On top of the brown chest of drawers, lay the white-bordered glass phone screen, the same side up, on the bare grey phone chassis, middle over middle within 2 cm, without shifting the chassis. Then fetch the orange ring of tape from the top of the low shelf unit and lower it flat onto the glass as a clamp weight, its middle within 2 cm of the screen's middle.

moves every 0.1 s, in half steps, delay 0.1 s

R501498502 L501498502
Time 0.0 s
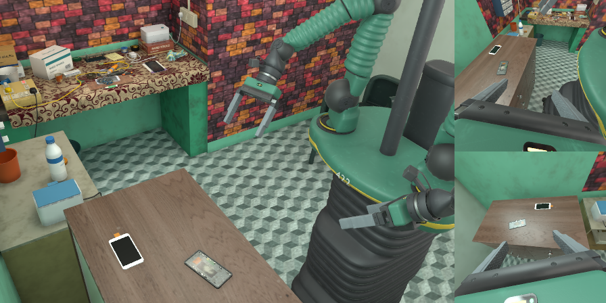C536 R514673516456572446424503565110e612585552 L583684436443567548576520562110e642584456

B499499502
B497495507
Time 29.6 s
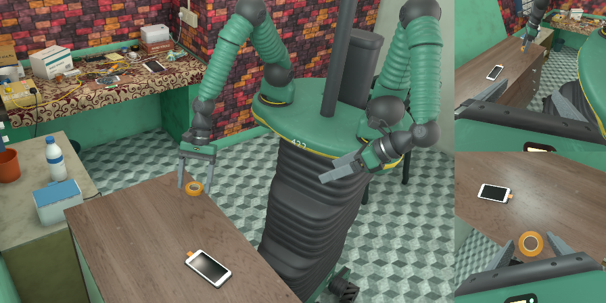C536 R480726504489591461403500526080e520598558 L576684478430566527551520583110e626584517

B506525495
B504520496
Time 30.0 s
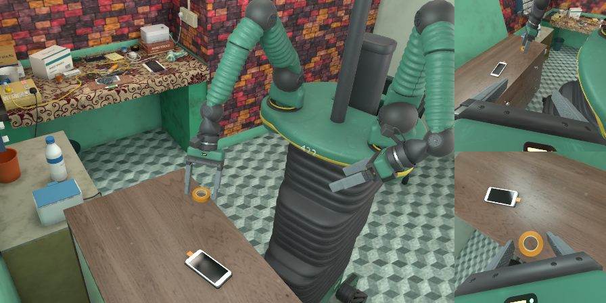C536 R484726499489591461404500527080e525598553 L580684471431567528552520583110e630584511

hold
hold
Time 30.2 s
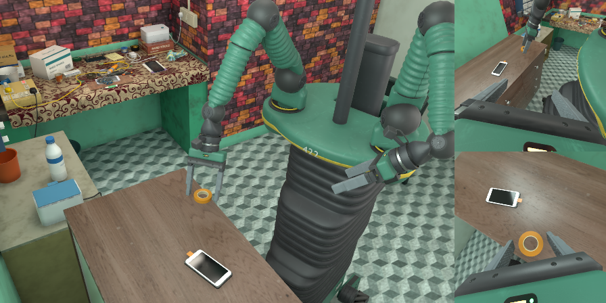C536 R485726498489591461404500527080e526598551 L581684470431566528553520583110e631584509

hold
R503500472500496500500
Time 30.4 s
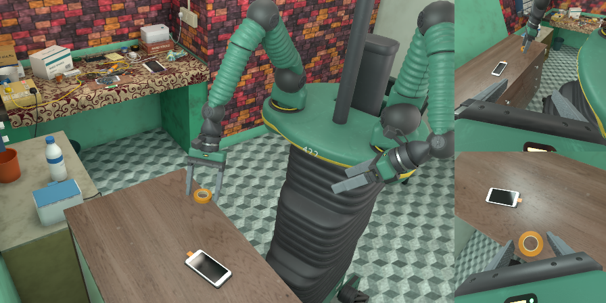C536 R485726498489591461404500527080e526598551 L581684471431567528553520583110e631584509

R511502435500492500500
R516506409500488500500
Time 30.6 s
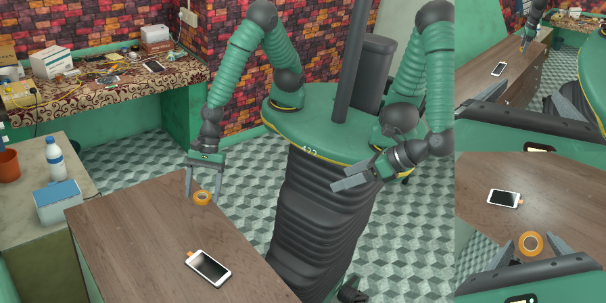C536 R485726494490591461403500525080e527599549 L580684471431567527553521583110e631584509

R516506394500486500500
R515504390499486502500
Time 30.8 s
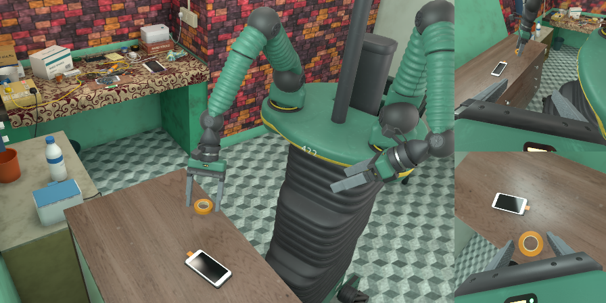C536 R486727484492592460402500521080e528602544 L580684471431567528553520583110e631584508

R516504393498486501500
R515504396498486501500
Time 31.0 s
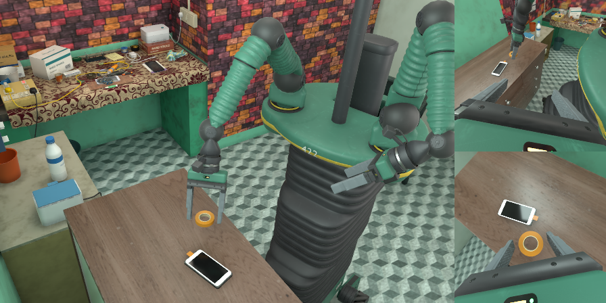C536 R489728469495592460401500514080e531609533 L581684470431567528553520583110e631584508

R511504404498488499500
R511508412498488499500
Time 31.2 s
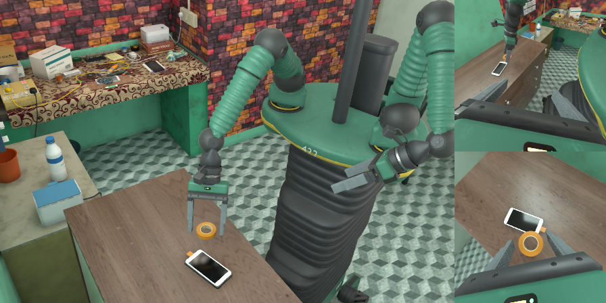C536 R490729461496592460401500510080e532611530 L581684471431567528553520583110e631584508

R510516424498490501500
R507528444496492501500
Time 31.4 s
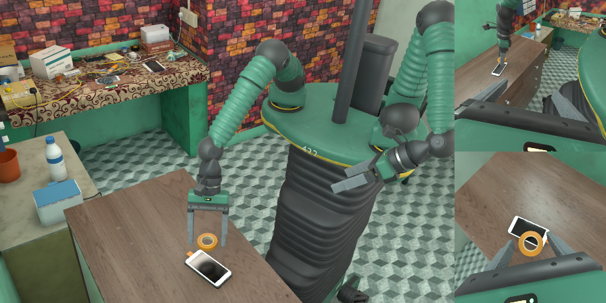C536 R491731452498592461400500506080e533617525 L581684471431567528553520583110e631584508

R504538462496492499500
R501540482
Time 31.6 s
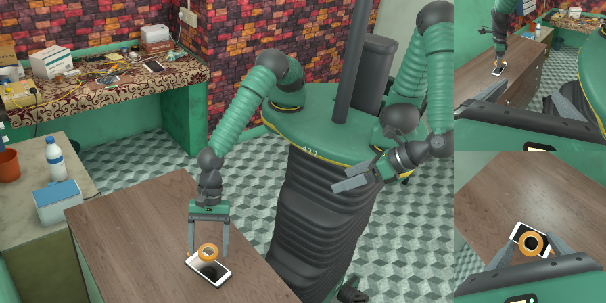C536 R492736445500592460400500502080e532625520 L581684470431567528553520583110e631584509

R500536494
R500528500
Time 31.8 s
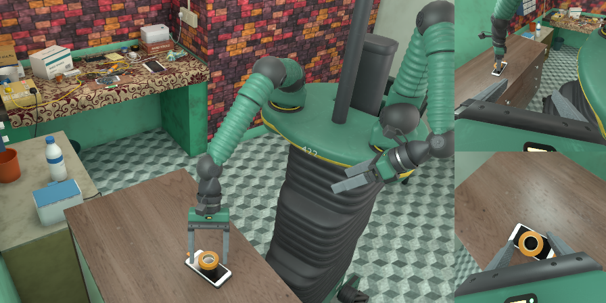C536 R492739444500591460400501501080e532627519 L581684470431567528553520583110e631584509

R499520504
R499508504
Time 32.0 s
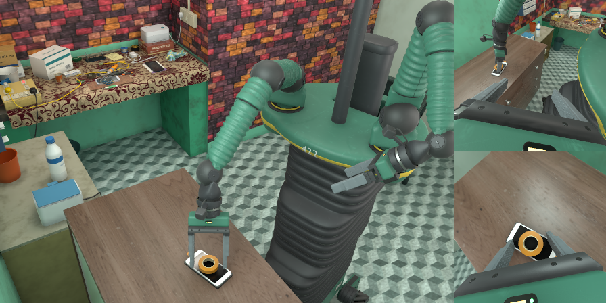C536 R492742444500591459400501501080e531630518 L581684471431567528553520583110e631584509

hold
R499498504
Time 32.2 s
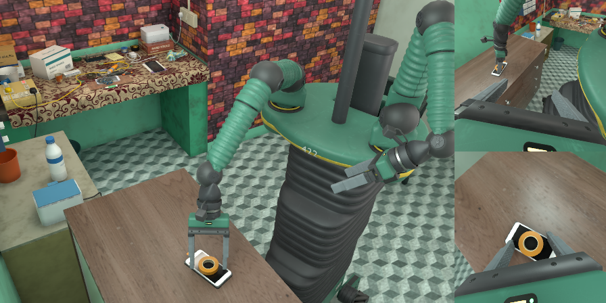C536 R492743444500591459400501501080e530630518 L581684471431567528553520583110e631584508

hold
R501498504500500500528
hold
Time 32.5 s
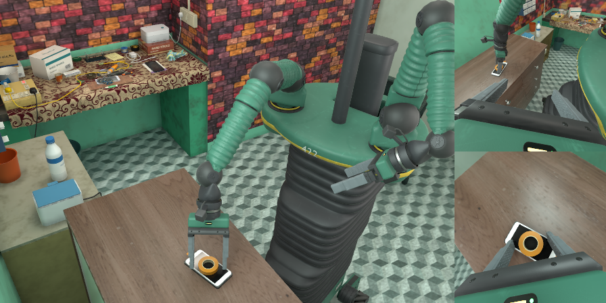C536 R492743444500591459400501501087e530631518 L581684471431567528553520583110e631584508

R499496502
hold
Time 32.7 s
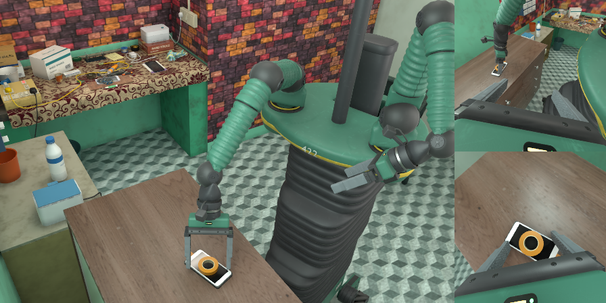C536 R492743444500591459400501501108e530631518 L581684471431567528553520583110e631584508

R499494502
R501482502
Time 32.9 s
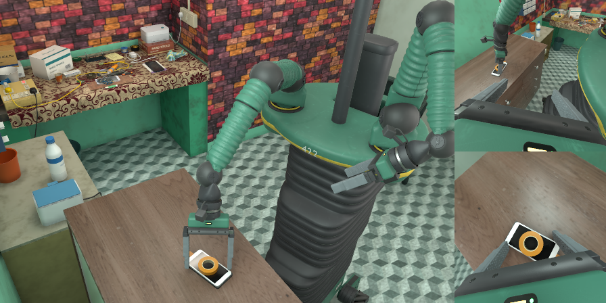C536 R492743444500591459400501501108e530631518 L581684471431567528553520583110e631584508

R501466504
R503448511
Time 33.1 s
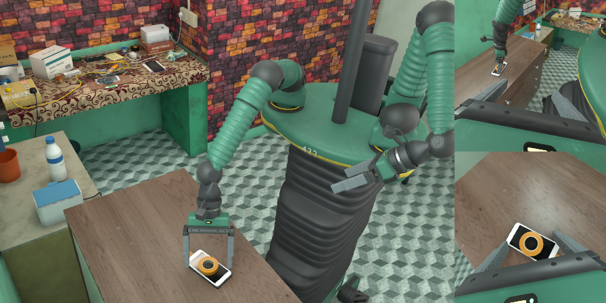C536 R492741444500591459400501501108e530630518 L581684470431567528553520583110e631584508

R507436519
R516428535502500501500
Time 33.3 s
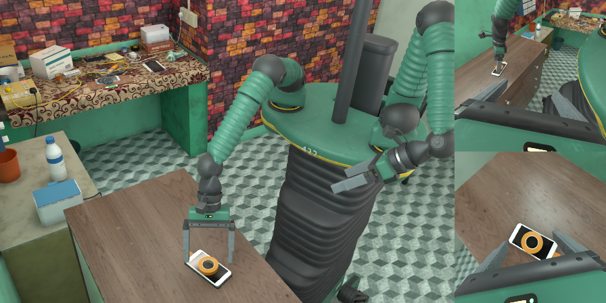C536 R492736445500591459400501501108e532626520 L581684470431567528553520583110e631584508

R524426552
R531430564504498499500
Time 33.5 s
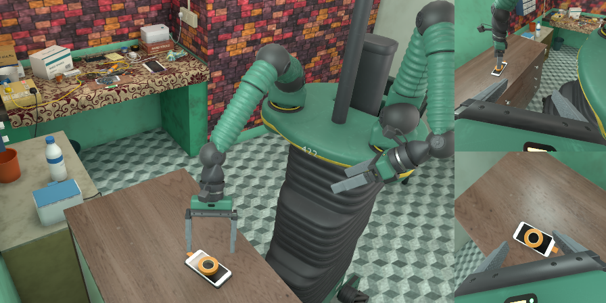C536 R495726450499591459400500502108e536615525 L581684470431567528553520583110e631584508

R532438573
R533446577504500499500
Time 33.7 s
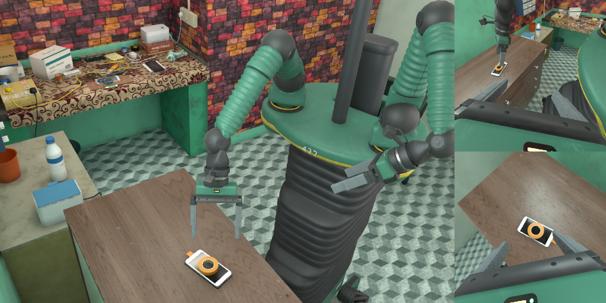C536 R497721455500592460400500501108e537612528 L581684471431567528553520583110e631584508

R534452575
R529460563
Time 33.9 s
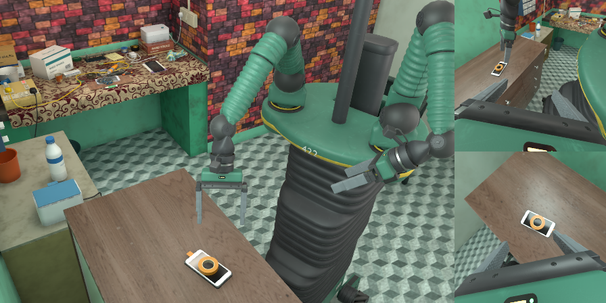C536 R501716463500592461400500501108e540604534 L581684471431567528553520583110e631584508

R520470549504500499500
R511484528
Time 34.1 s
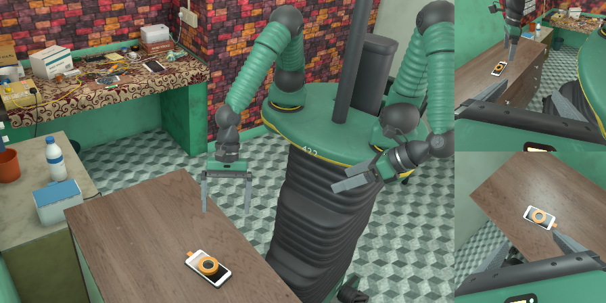C536 R504711470499592461400500502108e544598541 L581684471431567528553520583110e631584508

hold
hold
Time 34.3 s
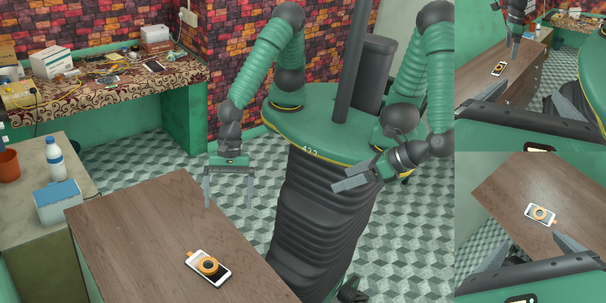C536 R505711471500593462400500502108e544597542 L581684471431567528553520583110e631584508

hold
hold
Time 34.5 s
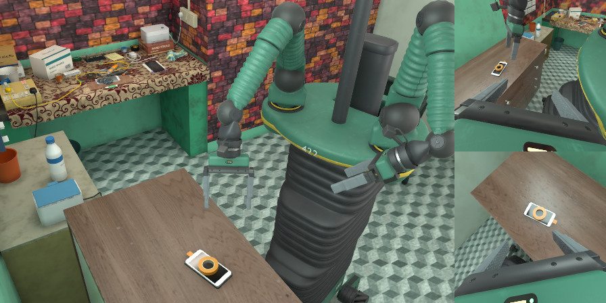C536 R505711471500593463400500501108e544597542 L581684470431567528553520583110e631584508

hold
hold
